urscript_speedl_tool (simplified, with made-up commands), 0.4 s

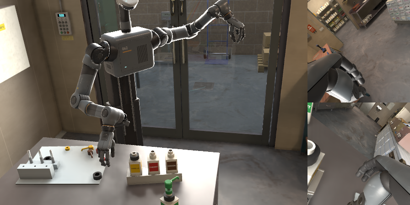R -281 910 1284, 0 100 0, -29 0 -96, 58, tips 16 10 124, 27 84 125, 6 84 125, -13 40 67. L 464 527 1893, 0 100 0, -87 0 49, 5, tips 17 -36 124, 24 -57 125, 6 -57 125, -13 -40 67. Base. Camera 1906, -3 43 90, 100 7 0

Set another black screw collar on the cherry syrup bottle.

right: speedl(in_tool([-0.145, 0.018, 0.113, 0.00, 0.02, -0.70]), a=5)
right: rq_move(101)
right: set_thumb([0.000, 0.000, 0.000])
right: set_index([0.000, 0.000, 0.000])
right: set_middle([0.000, 0.000, 0.000])
right: set_ring([0.000, 0.000, 0.000])
left: speedl(in_tool([0.000, 0.000, 0.000, 0.00, 0.00, 0.00]), a=5)
left: rq_move(242)
left: set_thumb([0.000, 0.000, 0.000])
left: set_index([0.000, 0.000, 0.000])
left: set_middle([0.000, 0.000, 0.000])
left: set_ring([0.000, 0.000, 0.000])
set_base([0.000, 0.000, 0.000])
